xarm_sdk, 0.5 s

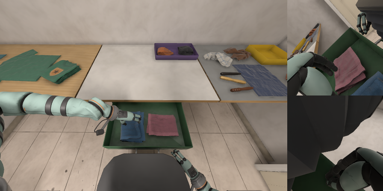R 198 -155 756, 69 44 -57, 48 31 82, 0, tips 12 36 103, 19 42 105, 3 41 105. L 329 60 843, 2 -17 -99, -13 98 -17, 60, tips 13 -3 105, 18 -76 105, 3 -76 105. Base. Head 0 45. Camera 153 0 1328, 58 0 -81, 0 -100 0
right.set_servo_cartesian([197.7, -155.1, 755.6, 125.1, 0.1, 122.7])
right.set_gripper_position(0)
right.move_thumb(12.0, 35.8, 103.2)
right.move_index(18.6, 42.4, 105.4)
right.move_middle(2.9, 41.1, 104.9)
left.set_servo_cartesian([329.1, 60.2, 843.2, -170.1, -0.4, -172.4])
left.set_gripper_position(633)
left.move_thumb(13.0, -3.1, 104.8)
left.move_index(17.8, -75.5, 105.1)
left.move_middle(3.3, -75.9, 105.1)
base.move(0.0, 0.0, 0.0)
head.move(-0.1, 45.1)

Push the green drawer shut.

right.set_servo_cartesian([200.5, -153.5, 753.4, 125.1, -0.1, 122.5])
right.set_gripper_position(2)
right.move_thumb(12.6, 37.8, 102.4)
right.move_index(18.1, 39.6, 105.3)
right.move_middle(2.9, 40.2, 105.0)
left.set_servo_cartesian([328.9, 60.2, 843.1, -170.2, -0.4, -172.4])
left.move_thumb(13.0, -3.1, 104.9)
left.move_index(18.0, -76.1, 105.4)
